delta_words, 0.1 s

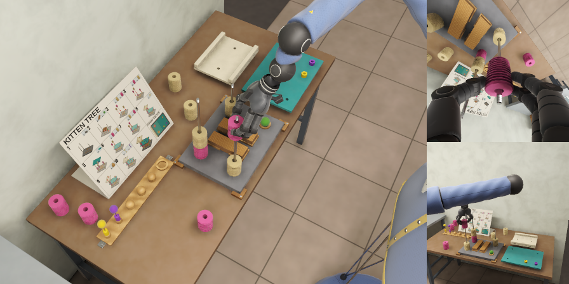R 66 1171 873, -47 88 -9, 15 -2 -99, 45, tips 0 -33 176, 15 35 178, -15 34 177. Base. Camera 1501, -1 83 56, 100 1 0

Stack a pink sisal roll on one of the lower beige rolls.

R down 47 tipaway 0 close 15t500528490i500474492m500478494 B500500500
